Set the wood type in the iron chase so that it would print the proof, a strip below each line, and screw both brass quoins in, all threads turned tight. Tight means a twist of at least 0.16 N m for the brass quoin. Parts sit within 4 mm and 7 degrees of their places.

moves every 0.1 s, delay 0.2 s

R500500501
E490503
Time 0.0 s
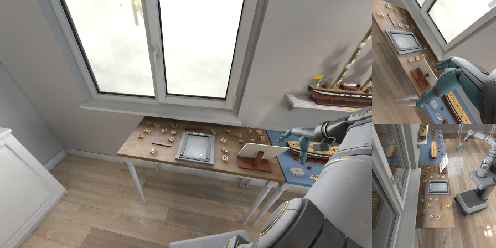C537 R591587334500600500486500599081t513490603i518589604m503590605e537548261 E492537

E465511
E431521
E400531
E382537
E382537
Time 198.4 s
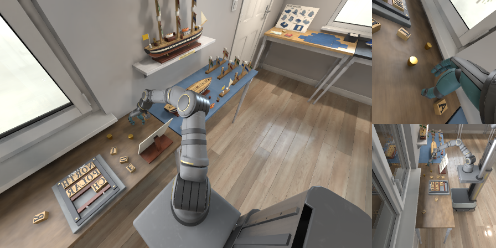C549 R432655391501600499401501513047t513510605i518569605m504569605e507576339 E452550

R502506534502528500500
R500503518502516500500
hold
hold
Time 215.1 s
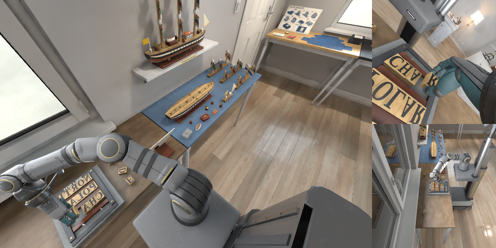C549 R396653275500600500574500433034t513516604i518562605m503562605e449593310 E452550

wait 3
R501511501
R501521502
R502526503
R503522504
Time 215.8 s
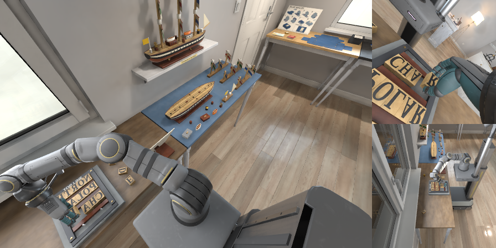C549 R396653275500600500575500433034t513516604i518562605m503562605e449593310 E452550

R503513504
R503507504t500508499i500495499m500498499
Rt500503500i500498500m500499500
Rt500499500i500501500m500501500
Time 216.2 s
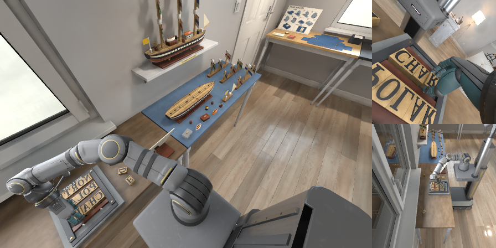C549 R397661276500600500575500433034t513516604i518562605m503562605e448596310 E452550

Rt501498500i500501500m500501500
Rt501498500i500502500m500502500
Rt501497500i500502500m500502500
R501501501t501496500i500503500m500502500
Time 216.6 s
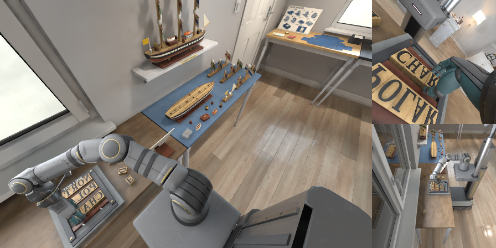C549 R397661276500600500575500433036t512515604i518563605m503564605e449596311 E452550

Rt501496500i500503500
Rt501496500i500504500
Rt501496500m500502500
Ri500505500
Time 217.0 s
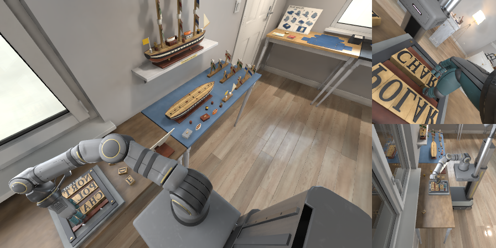C549 R397661276500600500574500433039t512513604i518564605m503566605e449596311 E452550

Ri501505500
hold
Ri501505500
Rt501498501
Ri501506501
Ri500505501m500502501
R501496501t501499500
R501487500i500502500
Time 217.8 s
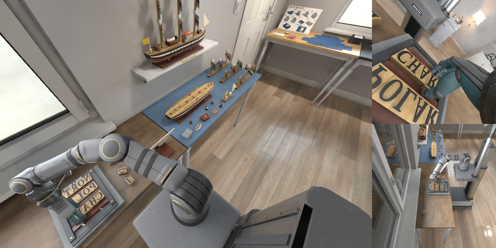C549 R397661276500600500574500433044t513510605i518568605m503566605e449596311 E452550

R502480504t500499500i500504500m501504500
R502479511499502500500t499500500i499500500m500502500e508492509
R505486525499507500500i500499500e513493519
R507493542500512500500e520494528
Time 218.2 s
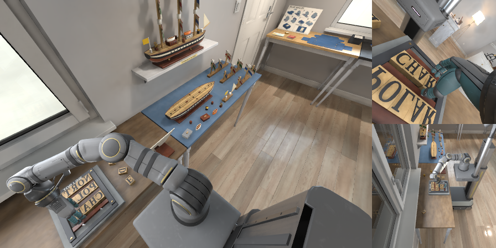C549 R397658276500600500575500433048t514509605i518571606m503568606e449594311 E452550

R511497560500517500500i500498500
R513498574500521500500
R515500583500524500500
R516502587500525500500
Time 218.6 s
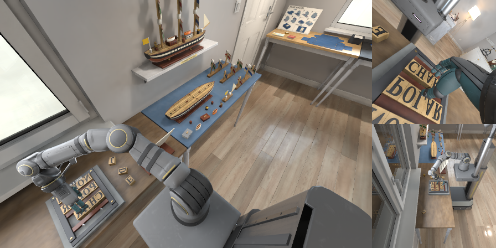C549 R399655288500600500567500426048t513509605i518570606m503570606e455592319 E452550

R516505584500524500500
R515508578500522500500
R512510564500518500500
R509509546500514500500
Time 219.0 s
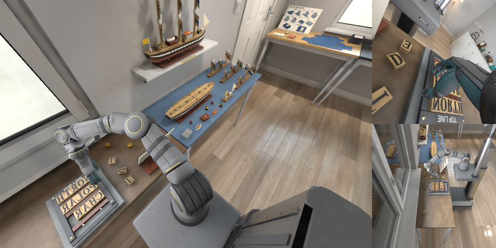C549 R404655315500600499544500410048t513509605i518569606m503570606e465591330 E452550

R505506528
R503502514501504500500
hold
hold
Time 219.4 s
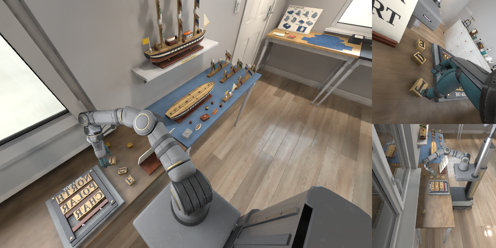C549 R407658332500600499528499404048t513509605i518569606m503570606e470594335 E452550

R500500500
hold
hold
hold
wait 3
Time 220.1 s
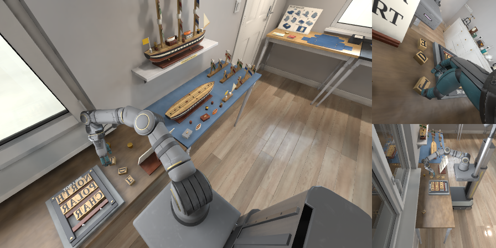C549 R407658334500600500526500403048t513509605i518569606m503570606e470594335 E452550

R500499499
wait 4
R500508501
R499517502500501499500
R499524502
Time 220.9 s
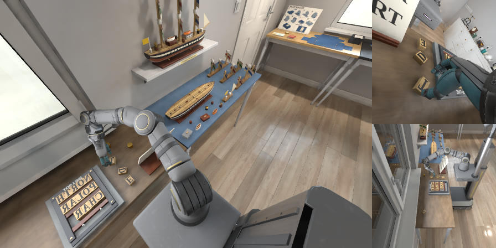C549 R407658334500600500526500403048t513509605i518569606m503570606e470594335 E452550

R500524501
R500517500
Rt500502500i500497500m500497500
Rt500505500i500495500m500494500
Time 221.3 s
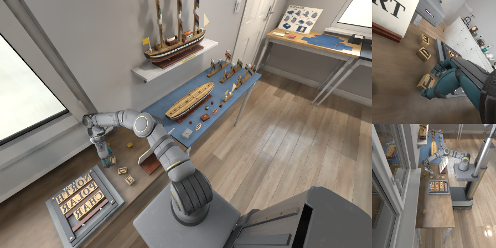C549 R407665334501600500525500403048t513509605i518569606m503570606e468598335 E452550

hold
Rt500504500i500495500m500494500
Rt500504500
Rt500500499m500499500
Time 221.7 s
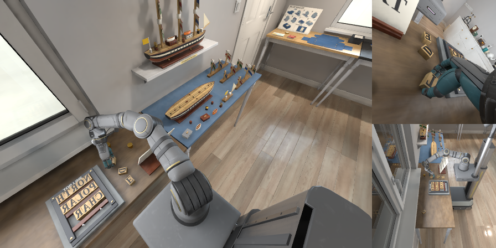C549 R407667334501600500525500403040t513513605i518565606m503565606e468599335 E452550

Rt500510498i500493498m501497498
Rt501519496i500488497m501494498
Rt501521496i499487497m500493498
Ri499487497m500492498
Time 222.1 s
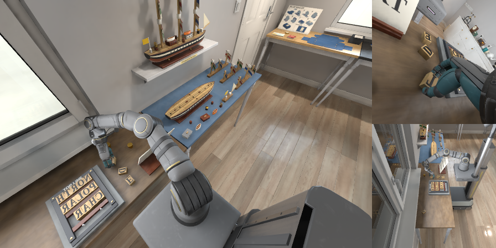C549 R407667334501600500525500403035t513514604i518562605m503562606e468599335 E452550

Rt502518496i499488497m500493498
Rt502516497i500489498
R501498501t501513498i500491499m500495499
R501491501t501511498i500492499
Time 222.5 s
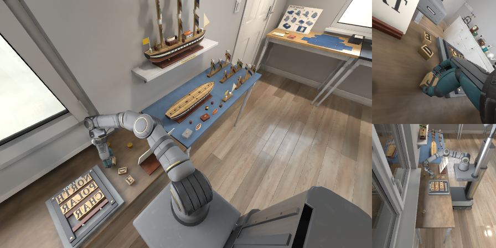C549 R407667334501600500525500403033t513516604i517561605m503561605e468599335 E452550

R500481500t500510498i500493498m500496499
R499471494500498500500t500508499i500495499m500497500
R497464486500496500500t500507499i500496499
R493467470499492500500e499484493
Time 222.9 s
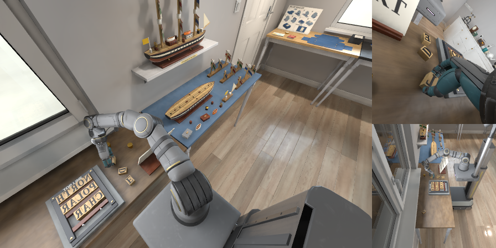C549 R407665334501600500525500403033t513515604i518561605m503561605e468598335 E452550

R489474455500488500500m500497499
R485485440500484500500
R483493430500482500500
R482497424499481500500
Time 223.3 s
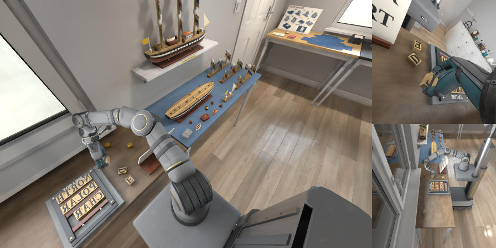C549 R405654326500600500532500405034t513515604i518561605m503562606e467592333 E452550

R482499423499480500500
R482499422499480500500t501508499i500495499
R482499423500480500500
R483499428500481501500
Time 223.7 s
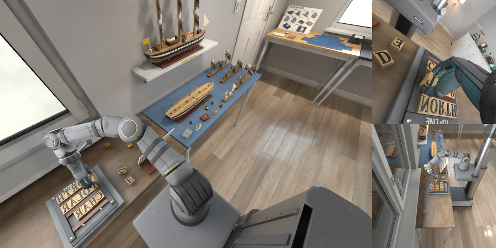C549 R399653302501600500552500414034t513515604i518561605m503561606e459591324 E452550

R486499437500483501500
R489499452499487501500
R493500467499492500500
R496500483
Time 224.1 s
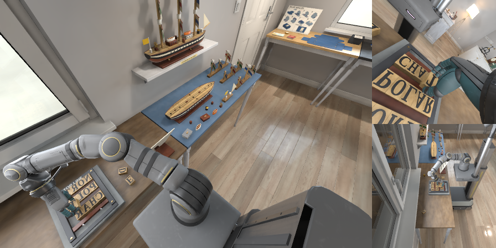C549 R393653278500600500569500428034t513515604i518561605m503561605e448594309 E452550

R499500493500498500500
hold
hold
hold
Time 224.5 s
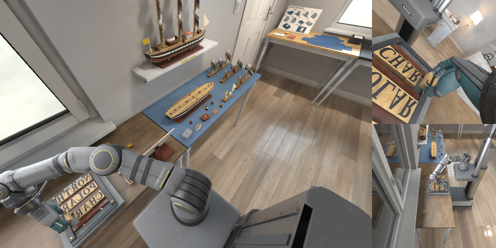C549 R391653270501600500574499433034t513515604i518561605m503561605e445597302 E452550

hold
hold
hold
hold
R501498502
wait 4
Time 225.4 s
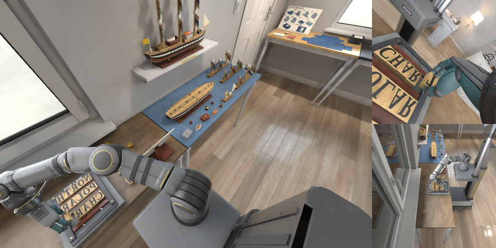C549 R391653270500600500575500433034t513515604i518561605m503561605e445597302 E452550

R501509500499500501500
R501518500499499501500
R502518502t500509499
R503512504
R503505504500500501500
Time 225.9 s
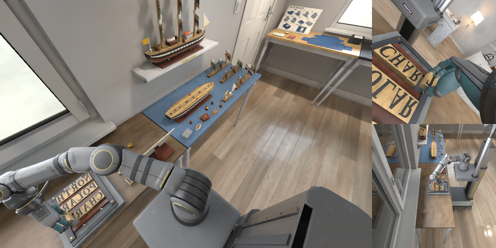C549 R391655270500600499575500434034t513515604i518561605m503561605e445597302 E452550

R503503504
R502503502
R501505501
R501507501
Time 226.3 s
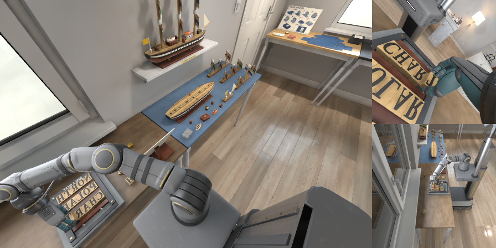C549 R392658270499600499575500434034t513515605i518561605m503561605e445598304 E452550

R501508501
R501506501
Rt500506499i500496499m500498499
Rt500502500i500499500m500499500
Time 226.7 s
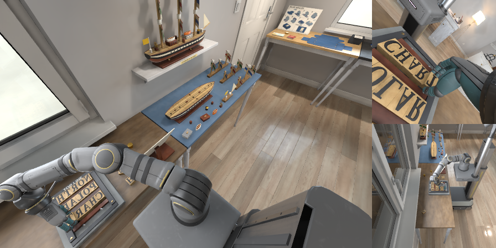C549 R392660271499600499575500434034t513515605i518561605m503561605e445599304 E452550

Rt500499500i500501500m500501500
R500501501t500499500i500501500m500501500
R500501501t500498500i500502500m500502500
Rt500497500i500502500m500503500
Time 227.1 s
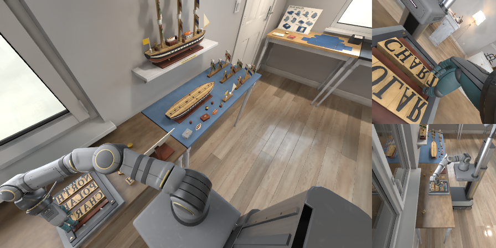C549 R392661271499600499575500434035t513514605i518562605m503562605e445599304 E452550

Rt500495500i500503500m500503500
hold
Rt501495500i500503500
Rt501495500
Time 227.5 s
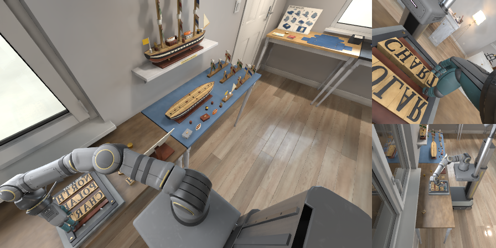C549 R392661271499600499575501434038t512513604i518564605m503565605e445599304 E452550

Rt501495500i500503500
Rm500502500
Ri500504500
hold
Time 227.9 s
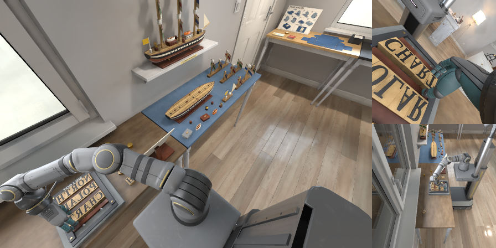C549 R392661271499600499575501434043t513509604i518565605m503565605e445599304 E452550

hold
R501493500500500499500t500499501
R503485500500501498500
R512480498t500501500i500504500e507488512
R525482497t500504500i500500501
R543489494i500499500
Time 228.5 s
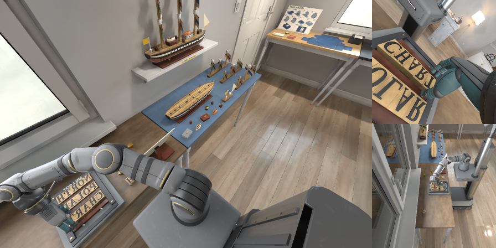C549 R392659271500600500575500434047t513507605i518568605m503567605e445599304 E452550

R557496492i500498500
R557506492
R549514494
R531518496
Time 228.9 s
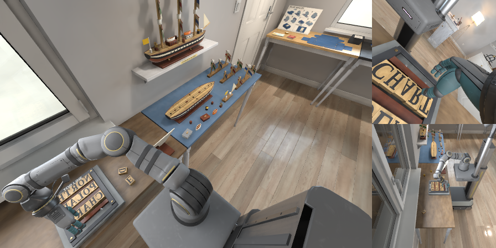C549 R406656268500600500575500433044t513511605i518567605m503567605e452591313 E452550

R515518499
R499514505
R490508511
R489503511
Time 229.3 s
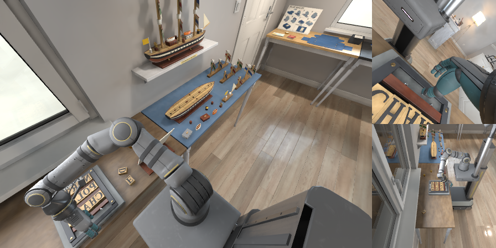C549 R416661267500600500575499433043t513511605i518567605m503567605e457587320 E452550

R492501508
R496500504
R499499502
R502497500t499499500
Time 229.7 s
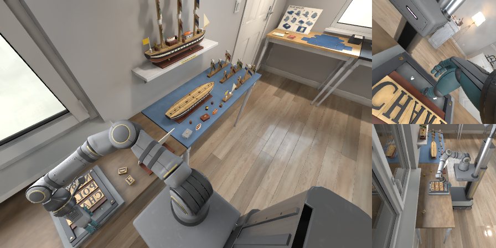C549 R412663270501600499575499433042t513513605i518567605m503567605e456589319 E452550

R505494497
R506487496t499498499
R505481496t500499500
R503478498
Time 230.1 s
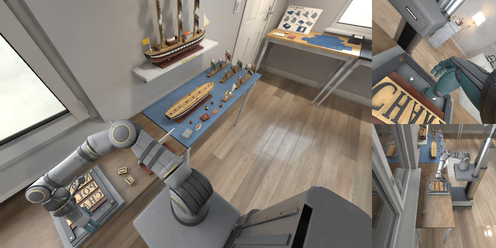C549 R413662269501600500575499433042t513512605i518567605m503567605e456589319 E452550

R502479499
R501485500
hold
hold
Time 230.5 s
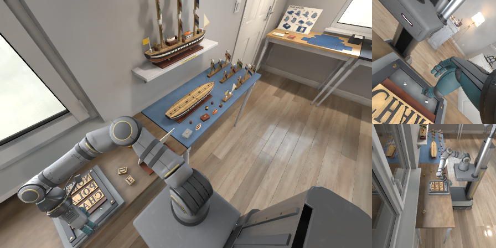C549 R414655269500600500575499433043t513512605i518567605m503567605e458585319 E452550

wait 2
Ri500501500
Rt500495500i500506501m501503500
Rt500487500i501512501m501511501
Rt500481499i502518499m502518500
Rt500482498i502516498m502519499
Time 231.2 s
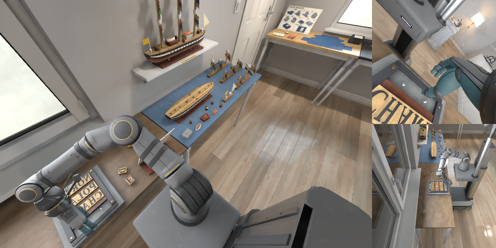C549 R414654269501600500575499433045t513511605i518569606m503568605e458584319 E452550

hold
Rt500495499
Rm500502500
hold
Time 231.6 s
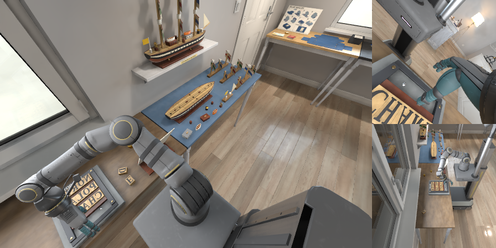C549 R414654269501600499575499433081t513491604i520588604m505588605e458584319 E452550

hold
R501500508500502501500t500505501i500491501m500493500
R503501518501504501500t500511501i500486501m500488500
R505501536501509501500t500512501i500486500m500488500
R507500552500513500500t500513500i500489500m500488500
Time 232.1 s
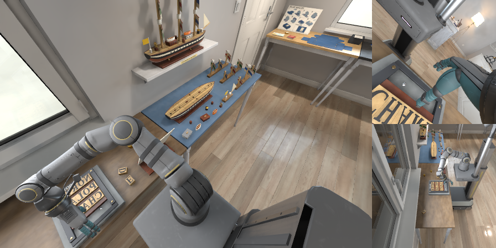C549 R414654269501600499575499433081t513490603i520589604m505590605e458584320 E452550

R508500569500517500500t500512500i500488500m500488500e535497532
R510499581500520500500t500512500i500494500m500488500
R511500587500522500500t500505500i500495500m500495500
R511499589500523500500t500504500i500497500m500495500
